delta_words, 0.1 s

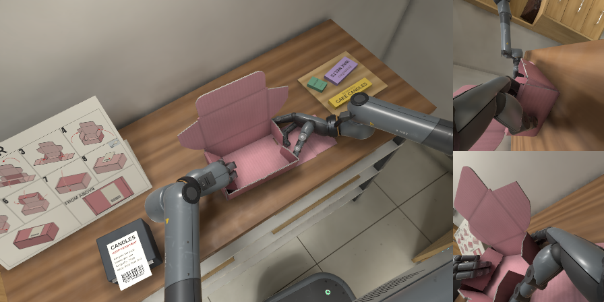R 94 822 473, -80 27 -54, -53 12 84, 96, tips 16 -19 119, 30 118 118, 6 116 125, -12 38 105. L -82 816 369, -1 82 57, -92 21 -32, 29, tips 17 -27 124, 26 -75 125, 6 -69 124, -13 -40 66. Base. Camera 858, -7 88 48, 100 7 0

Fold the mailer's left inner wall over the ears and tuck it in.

R down 5 near 3 tipaway 0t500500500i500501499m500500500r500502501 L left 1 down 3 away 1 tipaway 0 close 7t501494499i500504500m500504499r500500501 B500500500
